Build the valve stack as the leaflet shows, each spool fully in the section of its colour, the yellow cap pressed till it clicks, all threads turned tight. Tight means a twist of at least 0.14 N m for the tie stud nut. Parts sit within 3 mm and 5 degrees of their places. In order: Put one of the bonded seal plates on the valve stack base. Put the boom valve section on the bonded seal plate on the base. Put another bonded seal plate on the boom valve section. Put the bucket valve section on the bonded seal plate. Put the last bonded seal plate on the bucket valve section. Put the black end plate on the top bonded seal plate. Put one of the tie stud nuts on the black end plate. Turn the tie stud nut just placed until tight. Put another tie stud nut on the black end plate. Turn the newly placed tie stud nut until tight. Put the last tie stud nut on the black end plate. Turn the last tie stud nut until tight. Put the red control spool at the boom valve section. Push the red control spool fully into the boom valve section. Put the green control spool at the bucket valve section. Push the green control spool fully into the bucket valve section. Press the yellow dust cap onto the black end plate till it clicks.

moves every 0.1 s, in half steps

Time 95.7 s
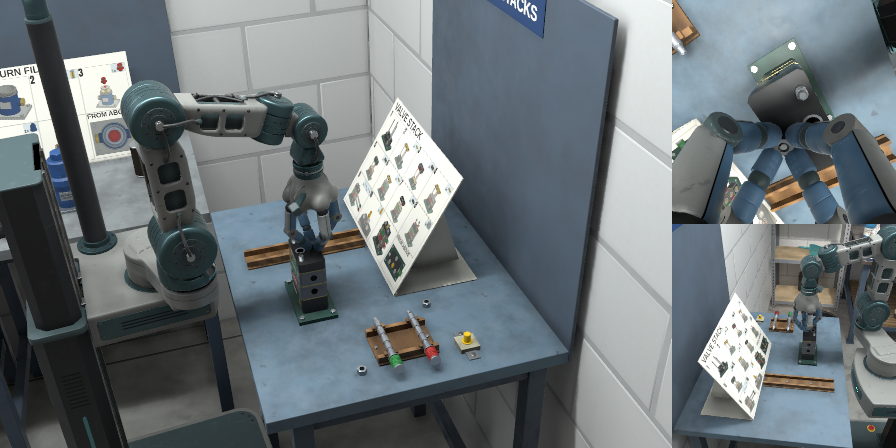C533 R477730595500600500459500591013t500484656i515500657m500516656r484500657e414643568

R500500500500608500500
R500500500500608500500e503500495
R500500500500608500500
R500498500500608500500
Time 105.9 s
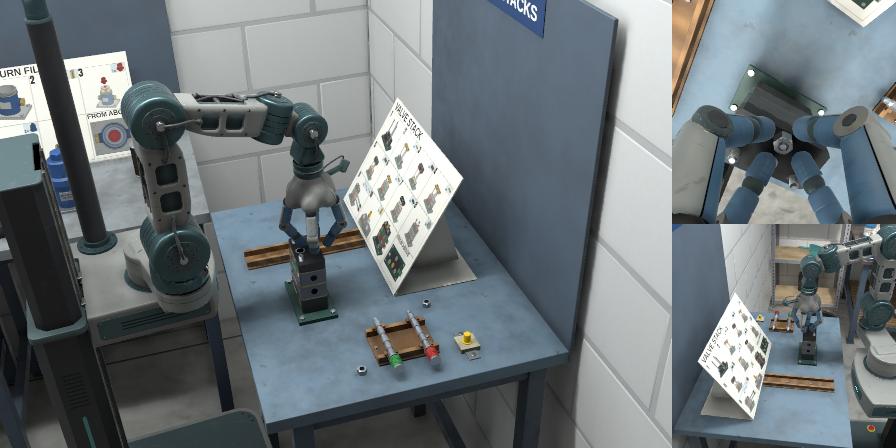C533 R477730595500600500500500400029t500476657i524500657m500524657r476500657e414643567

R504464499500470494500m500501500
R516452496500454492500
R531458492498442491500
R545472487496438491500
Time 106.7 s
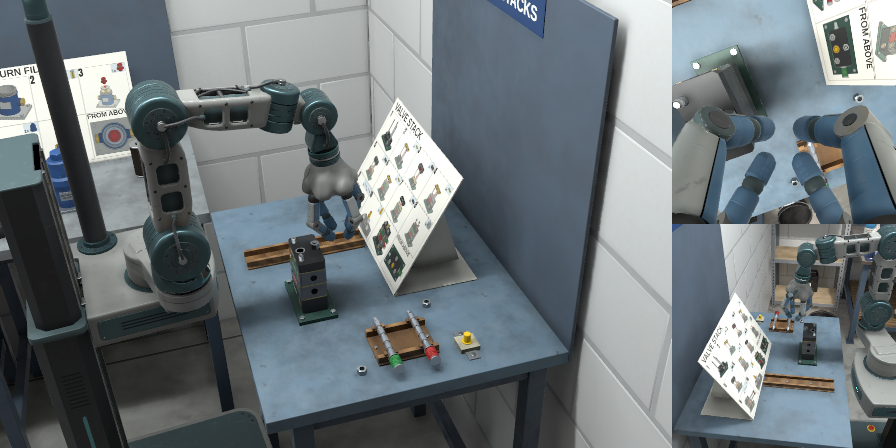C533 R492721591513599501569492428030t500475658i525500657m500524657r475500657e416643568

R554516485491436487500
R552518485489436487500
R551520487487438486500
R551522487487438486500
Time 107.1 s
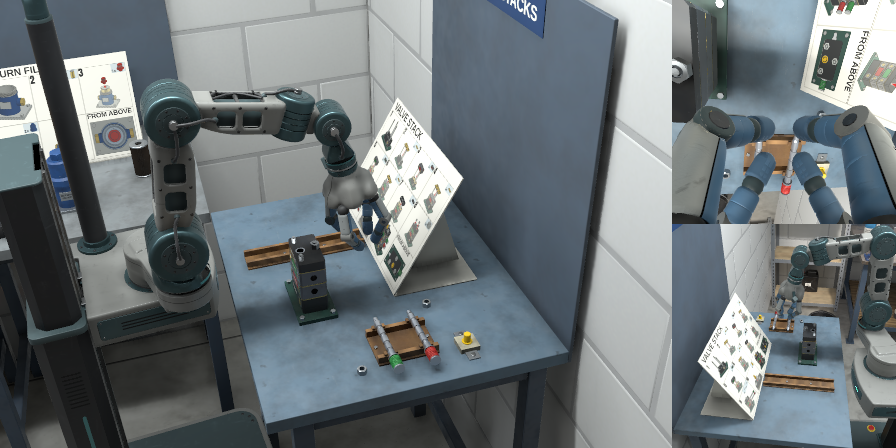C533 R503725588521598502593481468030t500475658i525500657m500524657r475500657e422643569

R549524486487438488500
R549524486485438488500
R549524488483438485500
R547526488483440485500
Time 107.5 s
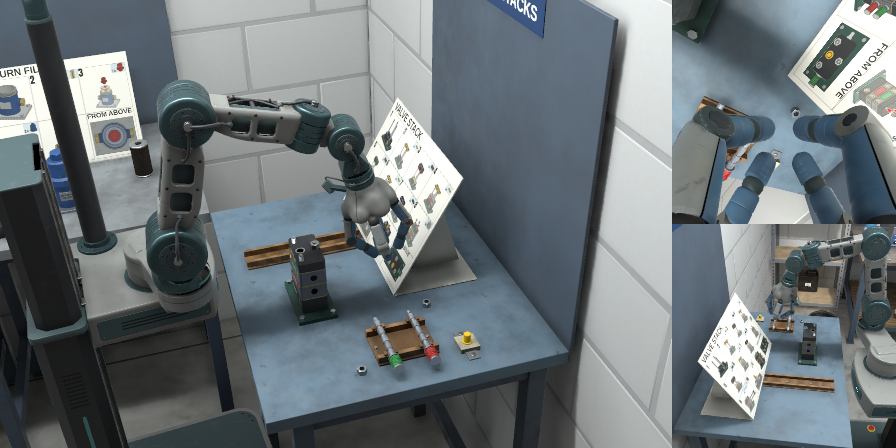C533 R514730585528596503595472514030t500475658i525500657m500524657r475500657e428644570

R545528487481440487500
R544530489479440486500
R546532490479440486500
R542536491478442488500e530518496
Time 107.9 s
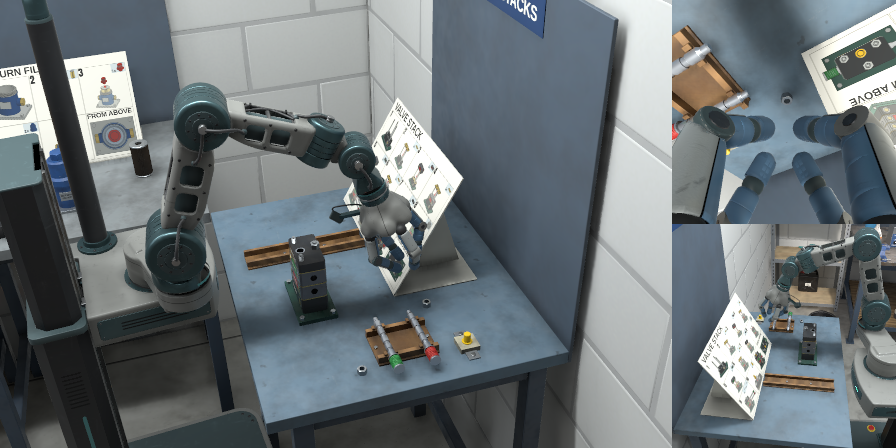C533 R524736583536593503576469557030t500475658i525500657m500524657r475500657e435646570

R539540492476442487500
R526532495482456489500
R513516499491478494500
hold
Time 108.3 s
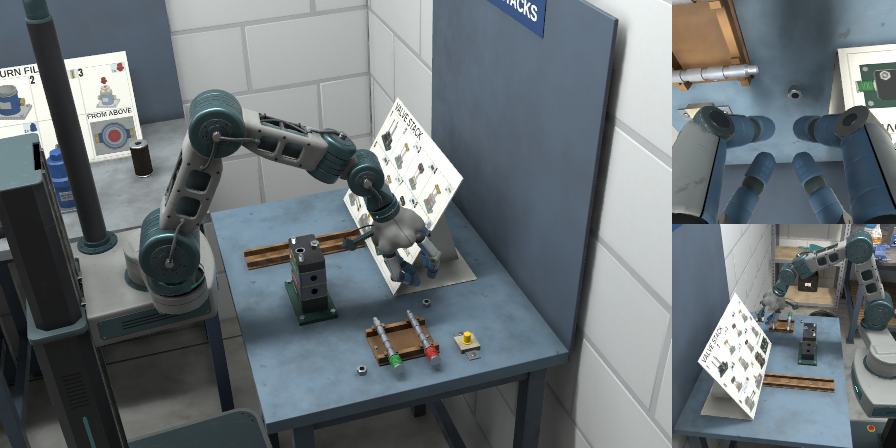C533 R530743582541591504553473580030t500475658i525500657m500524657r475500658e440649570

hold
hold
hold
hold
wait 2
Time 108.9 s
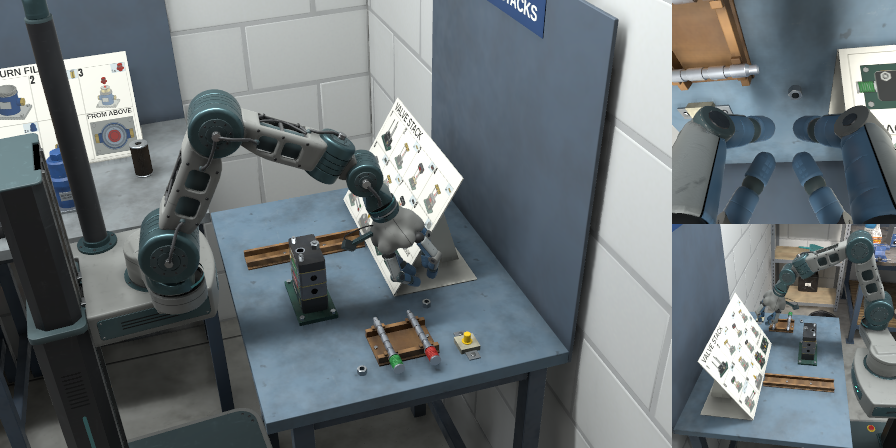C533 R530742582541591504553473580030t500475658i525500657m500524657r475500658e440649570

R514512508498500524500
R525526515495500550500
R530540519494500561500
R522548512494500554500
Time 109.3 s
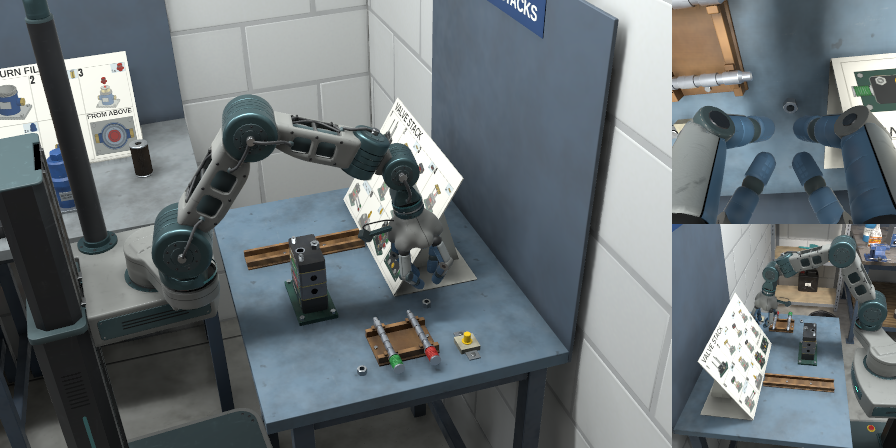C533 R533747584514599502558490581030t500475658i525500657m500524657r475500657e457656574

R509562505496500532500
R503576503
R498568499
R498548499t500505500i496500500m500496500r505500500
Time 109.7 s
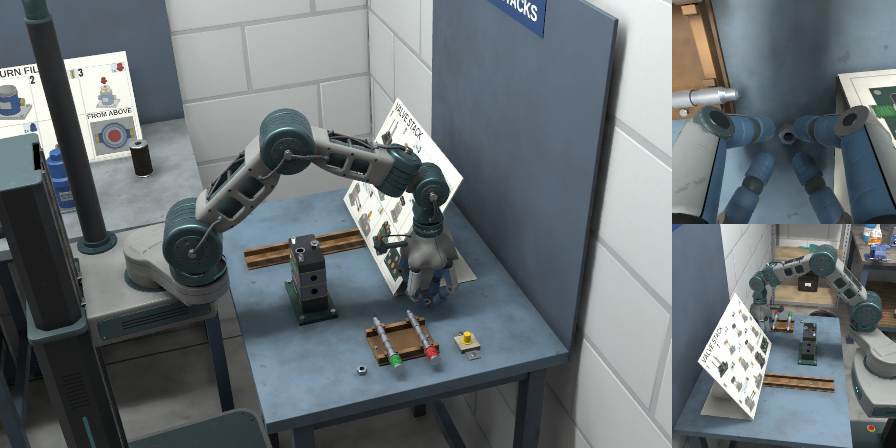C533 R534761584500600500559500581030t500475658i525500657m500524657r475500657e469664578

R500524500
Rt500505500i496500500m500496500r505500500
Rt500505500i496500500m500495500r505500500
Rt500505500i496500500r505500500
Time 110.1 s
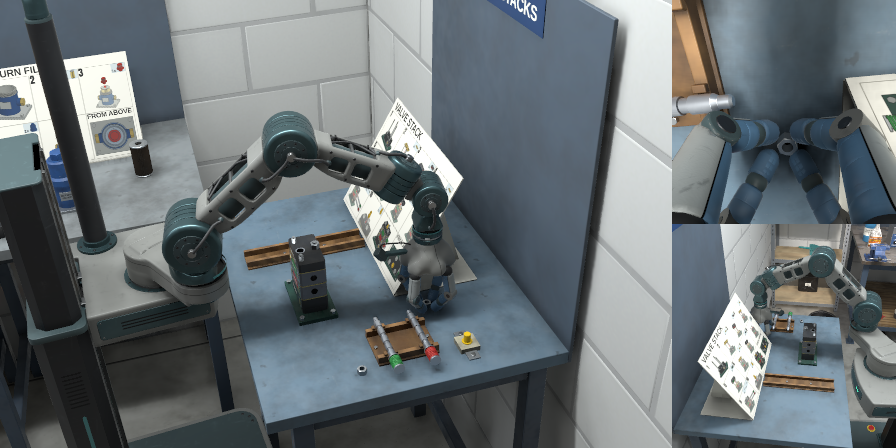C533 R534764584500600500559500581021t500481658i521500657m500521657r480500658e470665578

Rt500505500i496500500m500495500r505500500
Rt500505500i501500500m500498500r501500500
Rt500503499i496500498m500496498r505500498
Rt500506496i489500495m500490494r511500494
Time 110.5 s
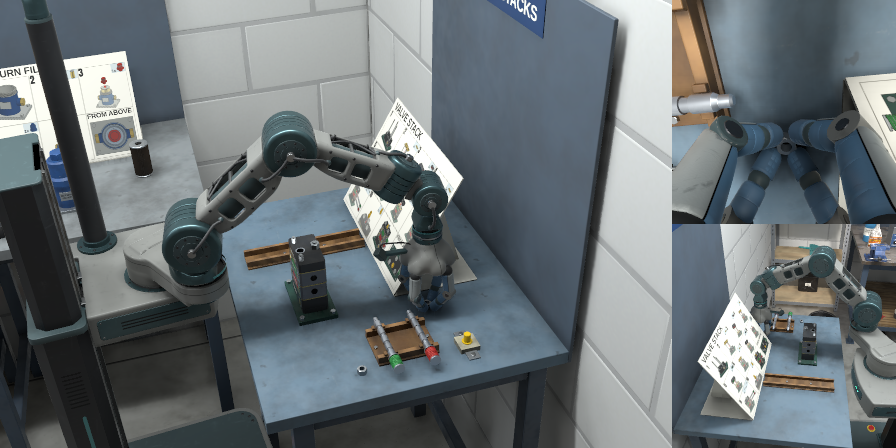C533 R534764584500600500559500581014t500486658i519500657m500518658r483500658e470665578

Rt500509494i484500492m500484491r516500491
hold
hold
R502476492500494500500
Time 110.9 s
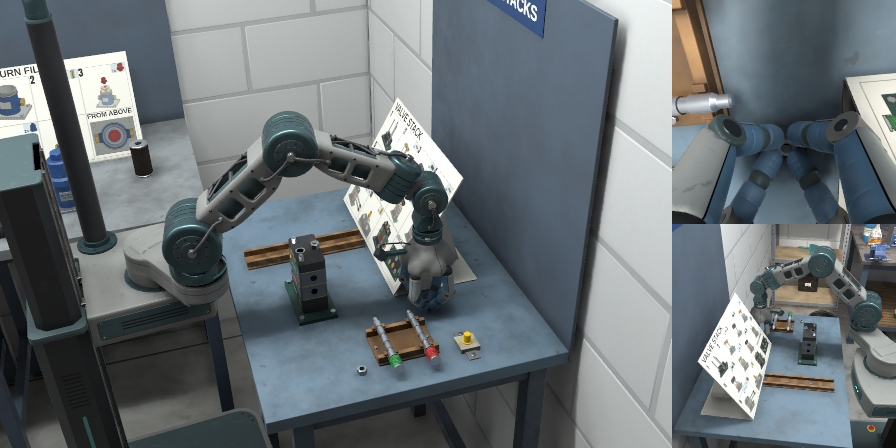C533 R534764584500600500558500581012t500487656i517500657m500517657r485500657e470665578

R501450482500484500500
R488426476500466500500e466478480
R471416478500450500500
R450414485499442502500
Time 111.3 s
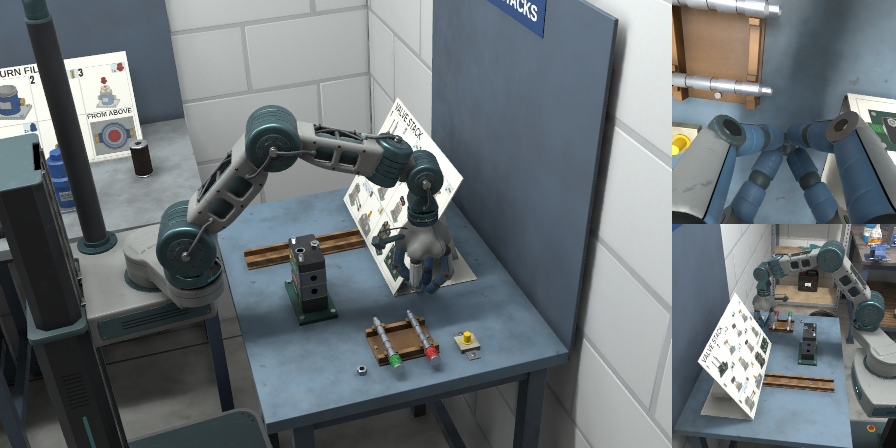C533 R530748580501600500534500594012t500487656i517500657m500517657r485500657e463660574

R438422493499438502500
R427430501499438502500
R420436505499440502500
R414442510499440502500
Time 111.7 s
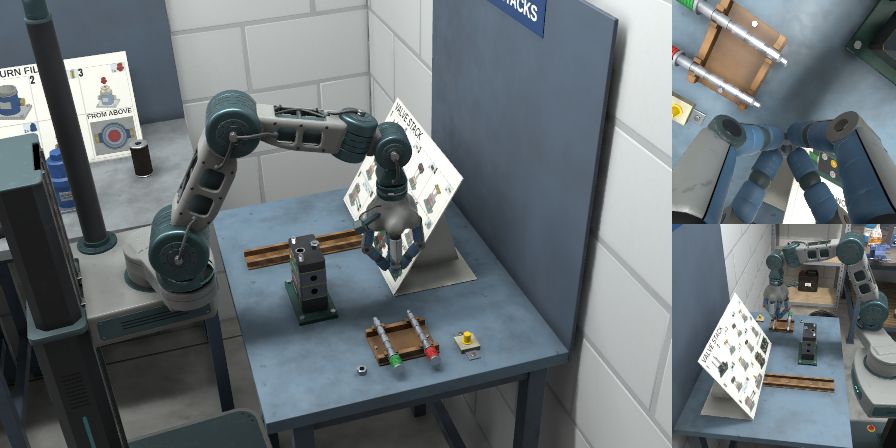C533 R514734580501600500490501599012t500487656i517500657m500517657r485500657e447651572

R412446511501438502500
R410450513501438502500t500507496i486501493r514501492
R408456517499440502500i486501493r514501492
R406460518499440502500i486501493m500484492r514501493
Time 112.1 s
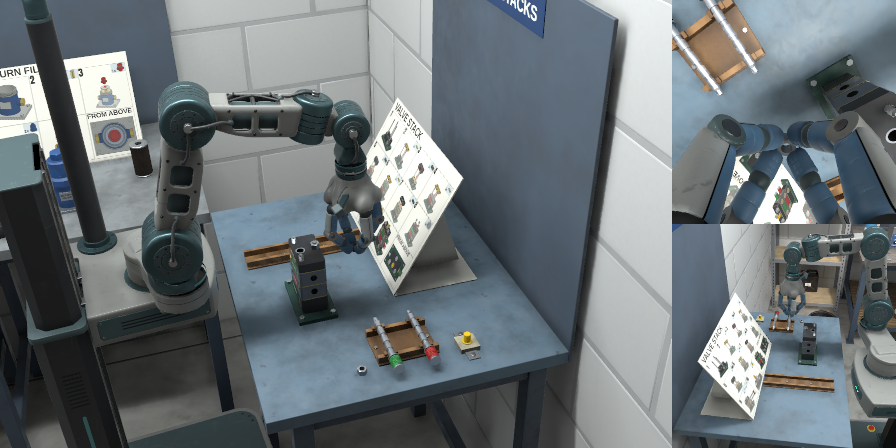C533 R495723583501600500448501585012t500487656i517500657m500517657r485500657e428645569

R406464520499440502500i486501493r514501493
R404470520499438502500i486502493r514502493
R404478520499440502500i486502493r514502493
R414492520501446502500i486502493r514502493
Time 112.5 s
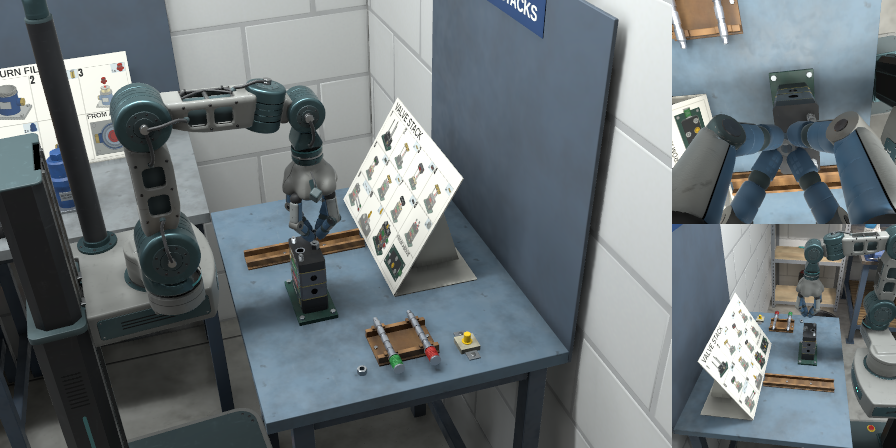C533 R475718587501600499416501555012t500486656i517500657m500517657r485500657e409642565

R429506516501454502500i486502493r514502493
R460510510501472502500t500507497i486502493r514502493
R486506505i486502493r514502493
R499502502499498502500i486502493r514502493
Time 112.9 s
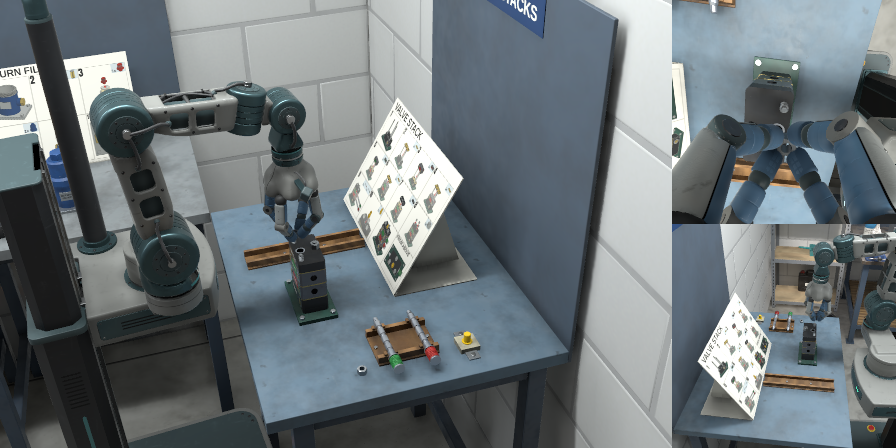C533 R468719589501600500408500540012t500486657i517500657m500517657r484500657e402643562

Ri486502493r514502493
Ri486502493r514502493
R501504498i486502493r514502493
R506522485i486502492m500484491r514502492
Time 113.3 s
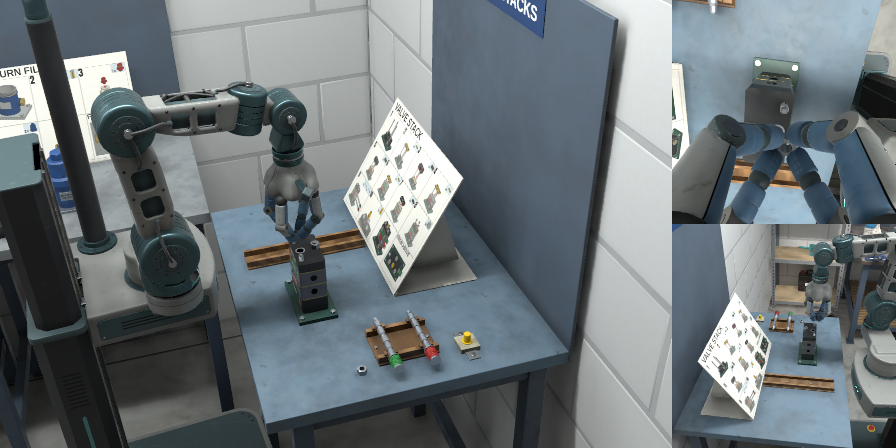C533 R468720589500600500408500539012t500486657i517500657m500517657r484500657e402643562

R514540473i486502492r514502492
R513542476i486502493r514502493
R505534489i486502493m500485492r514502493
R501524498i486502493r514502493
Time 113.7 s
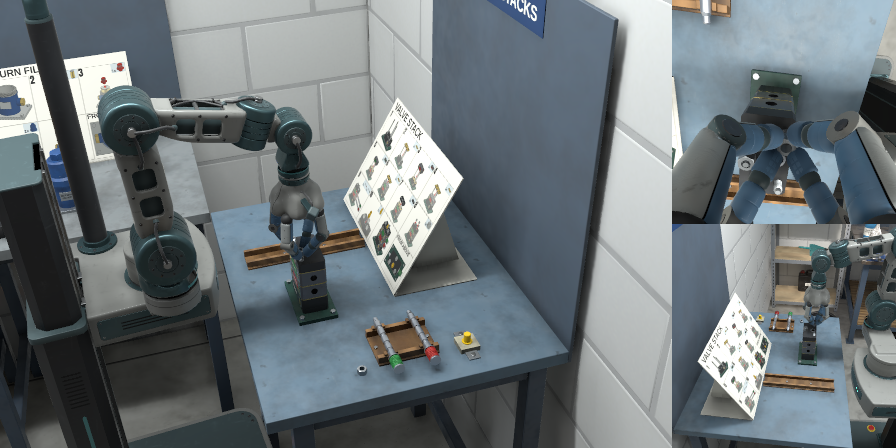C533 R470728585500600500408500539012t500486657i517500656m500517657r484500657e404642563

R500516500i486502493r514502492
R500508500i486502493r514502492
Ri486502493m500484491r514502492
Ri486503493m500484492r514503493
Ri486503493r514503493
R498502499500508500500t500509495i484503491m500482490r517503491
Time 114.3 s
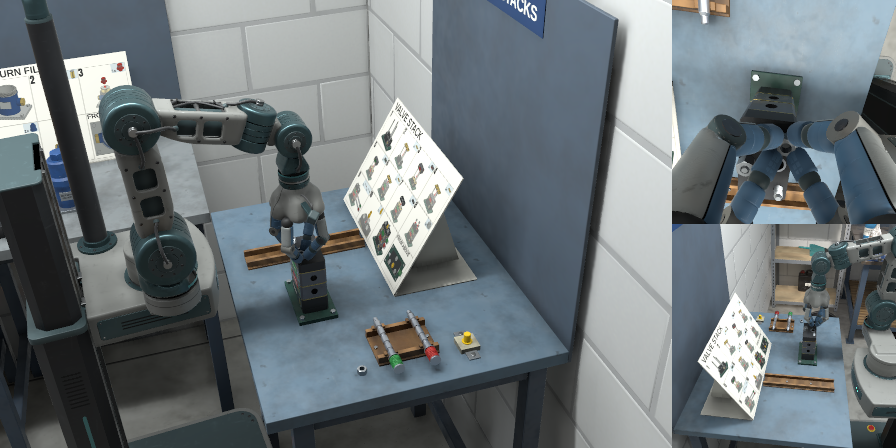C533 R470729585500600500408500539012t500486657i517500656m500517657r484500657e405642563

R498502499500546500500t500511493i480503489m500478487r520503488
R498502499500586500500t500512494i479503489r521503488
R498502499500608500500t500512494i480503489m500478487r521503488
R498502499500614500500i480503489r521503488
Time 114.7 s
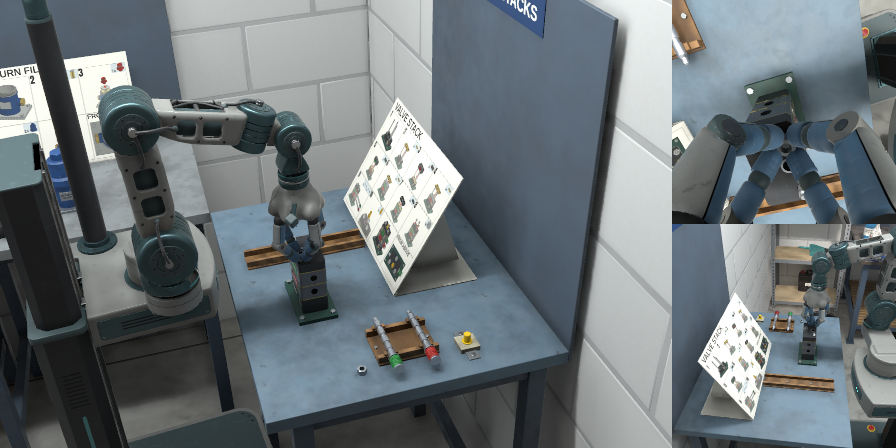C533 R470729584500600500439500579011t500486656i517500656m500517657r485500657e404642563

R498502499500614500500i480503489r521503488
R498502501502614501500i480503489r521503488
R498502501502614501500i480503489r521503488
R498502501500612500500i480503489r521503488
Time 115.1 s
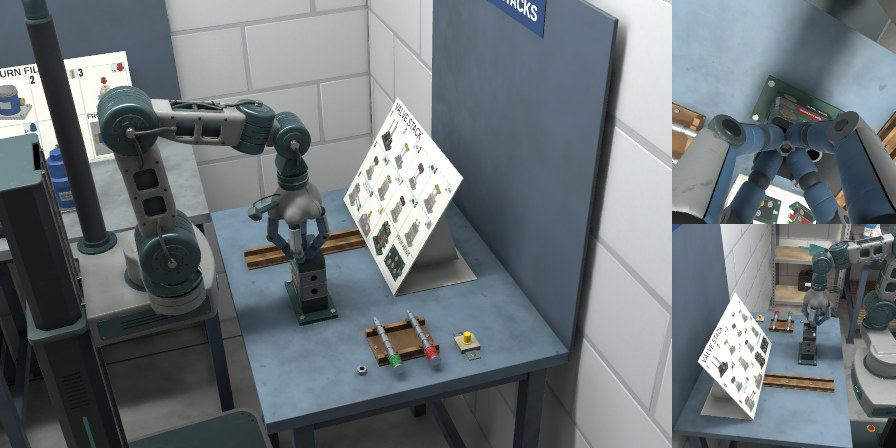C533 R470729584501600500517500599011t500487656i517500656m500517657r485500657e404643563

R498502501499612502500i480503489r521503488
R498502501499614502500i480503489r521503488
R498502501500614500500i480503489r521503488
R497502503500614500500t500511494i480503489r521503488
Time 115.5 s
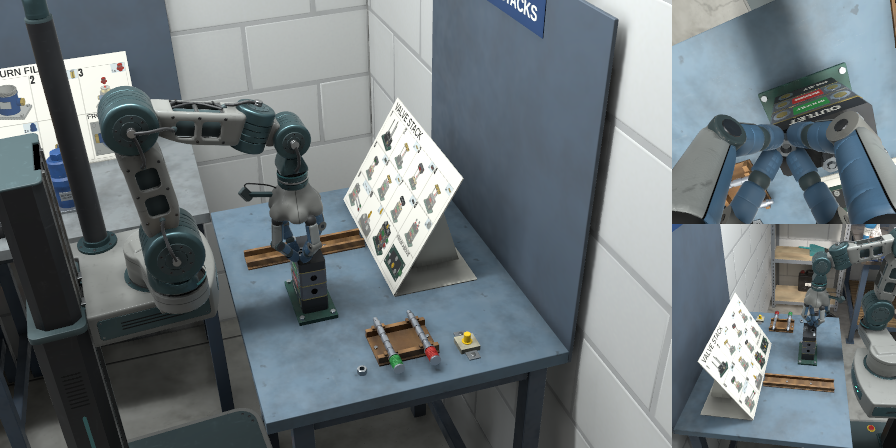C533 R470729584500600499583500555011t500487656i517500656m500517657r485500657e404643563

R499502504502614501500i480503489r521503488e503496497
R499502502502612501500i480503489r521503488
R499502502501612498500i480503489r521503488
R501502502500614500500i480503488r521503488
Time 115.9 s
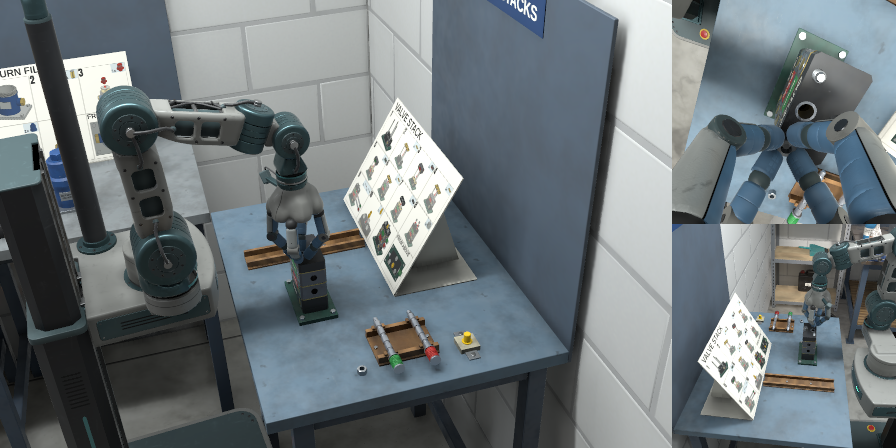C533 R469729585500600500597500477011t500487656i517500656m500517657r485500657e404642563

R501500502500614500500i480503489m500477487r521503488
R501502502502614501500i480503488r521503488
R501502502502612501500i480504488r521504488
R502502501500612500500i480504488r521504488
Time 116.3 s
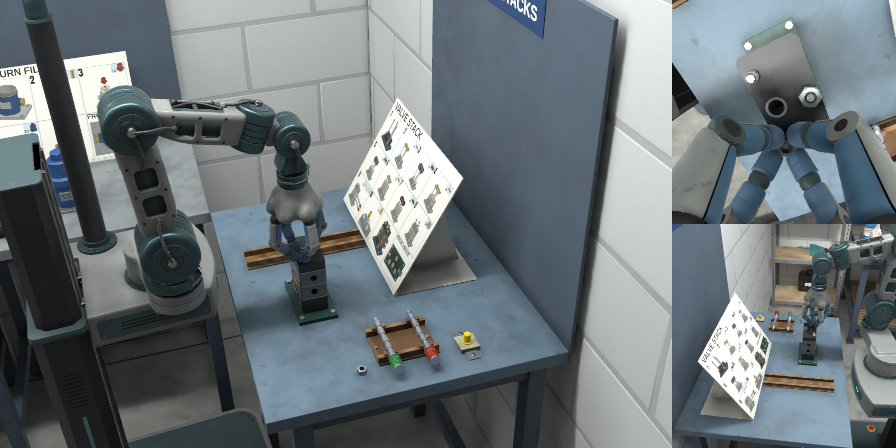C533 R469729585500600500549500413011t500487656i517500656m500517657r485500657e404643563

R502502501500612500500i480504488r521504488
R502502501500612500500i480504489r521504488
R502502501500612500500i480504489r521504488
R500502500500614500500i480504488r521504488
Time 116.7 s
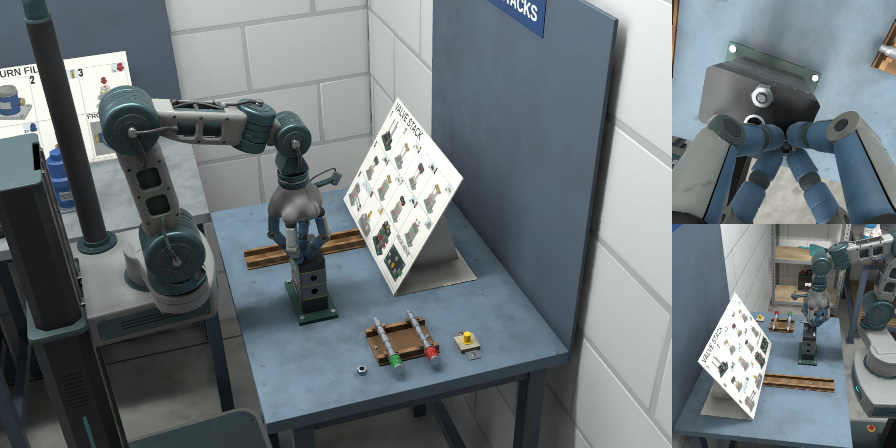C533 R470729585500600500471500404011t500487656i517500656m500517657r485500657e405643564

R501502498500614500500i480504488m500477486r521504488
R501502498500606500500t500508496i484503492m500482490r516503491e501498496
R500500500500572500500t500503499i495501498m500494498r506501498
R498500499500534500500t500499500i501500500m500501500r499500500
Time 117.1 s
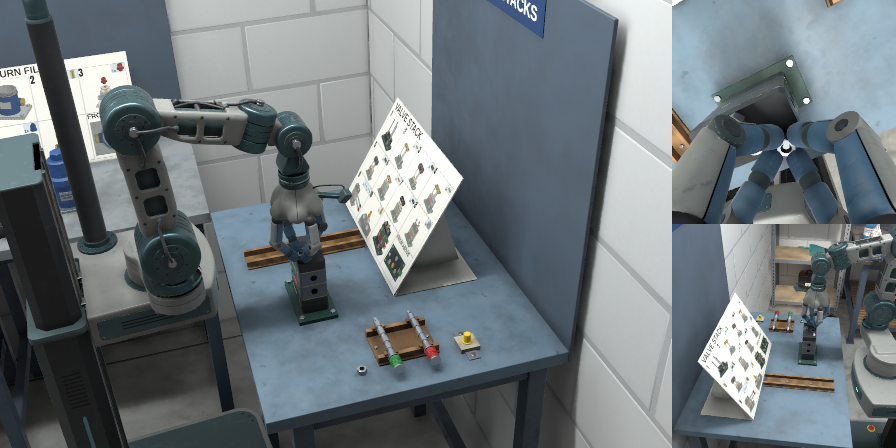C533 R470729585500600500415500447012t500486657i518500657m500517657r484500657e405643563

R500500500500496500500t500497500i503500500m500503500r497500500
R498500499500468500500t500495499i504500499m500505499r495500499
R498500499500434500500m500504500
R498500499500406500500t500498500m500501500
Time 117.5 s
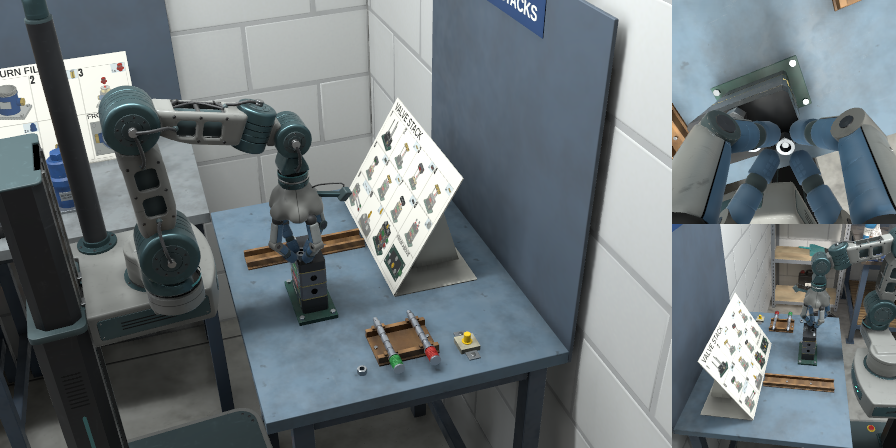C533 R470729585500600500428500431021t500482656i521500656m500522657r480500656e405643563

R500500500500392500500t500497501i500500501m500500501r498500501
R498500499500390500500t500497501i500500501r498500501
R500500500500390500500t500497501i501500501m500501500
R500500500500390500500m500501500
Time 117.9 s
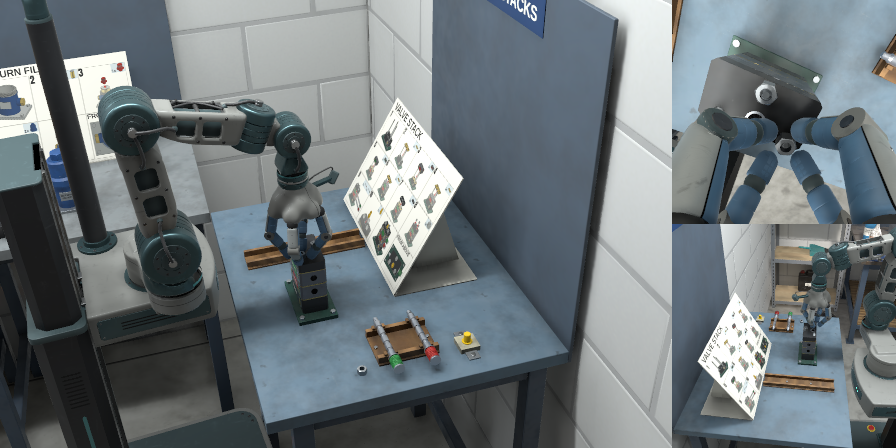C533 R470729585500600500499500400025t500478657i522500657m500522657r478500657e404643563

R500500500500388500500
R500500500500388500500t500499500
R500500500500390500500
R501500498500390500500
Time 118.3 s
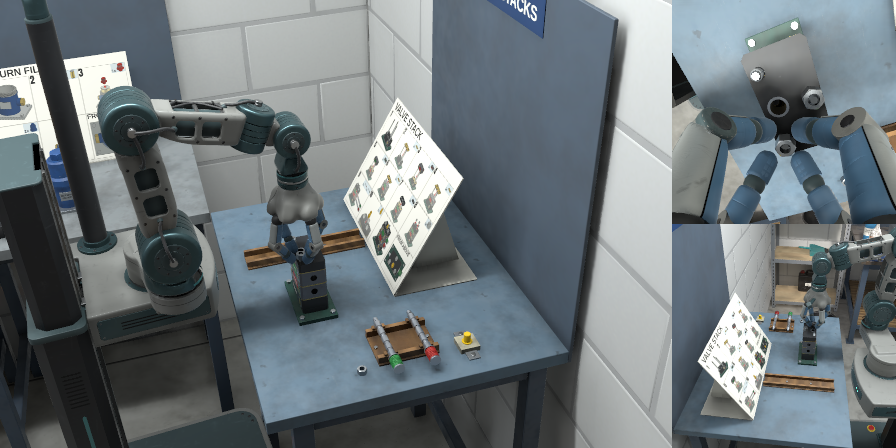C533 R470729585500600500571500430027t500477657i523500657m500523657r478500657e404643563

R501500498500390500500
R500500500500390500500
R500500500500390500500
R500500500500390500500
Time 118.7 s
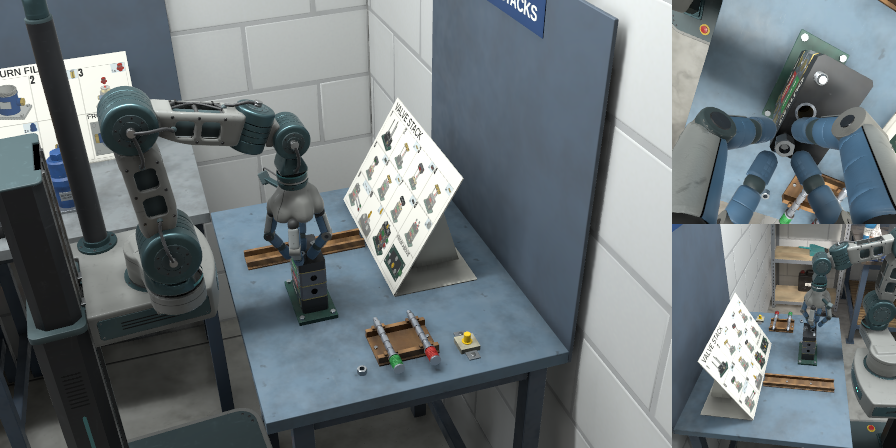C533 R470729585500600500600500503027t500477657i523500657m500523657r478500657e404643563

R500500500498390499500
R500500500498390499500
R500500500500390500500
R500500500499390502500
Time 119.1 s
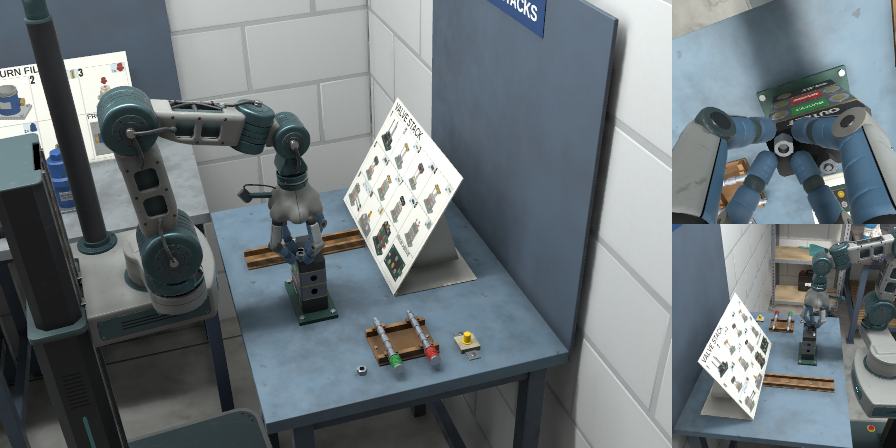C533 R470729585500600500567500574027t500477657i523500657m500523657r478500657e404643563

R500500500498390499500
R501500502498390499500
R500500500500390500500
R500500500500390500500
